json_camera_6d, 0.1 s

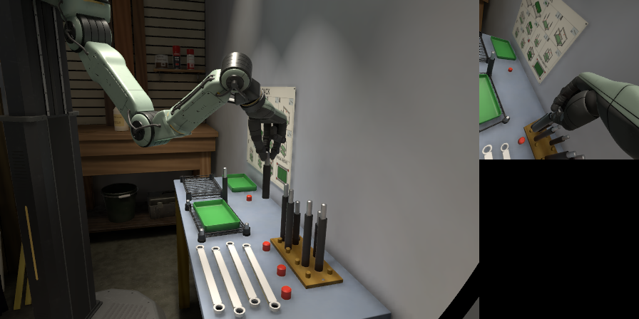R 76 -17 866, 8 95 30, 64 -28 71, 1, tips 21 45 149, 31 63 149, 7 67 150, -14 52 67. Base. Camera 476, 2 -97 -23
{"arm": {"position": [0.076, -0.017, 0.866], "rotation": [-0.764, -0.134, 0.631, 0.640, -0.285, 0.714], "gripper": 0.001, "thumb": [0.021, 0.045, 0.149], "index": [0.031, 0.063, 0.149], "middle": [0.007, 0.067, 0.150], "ring": [-0.014, 0.052, 0.067]}, "base": [0.000, 0.000, 0.000]}

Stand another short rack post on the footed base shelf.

{"arm": {"position": [0.051, -0.007, 0.913], "rotation": [-0.797, -0.142, 0.587, 0.600, -0.301, 0.741], "gripper": 0.000, "thumb": [0.019, 0.060, 0.144], "index": [0.030, 0.060, 0.148], "middle": [0.007, 0.058, 0.146], "ring": [-0.014, 0.052, 0.067]}, "base": [0.000, 0.000, 0.000]}
